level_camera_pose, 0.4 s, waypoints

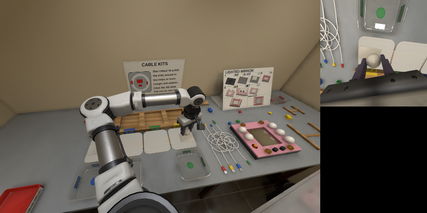R 139 473 361, 0 100 0, -88 0 -48, 39. Base. Head -20 40. Camera 576, 0 64 77, 100 0 0
R535618340500600500412500452039 B500500500 E500500

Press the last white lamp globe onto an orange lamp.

R570618336500600501407500464031
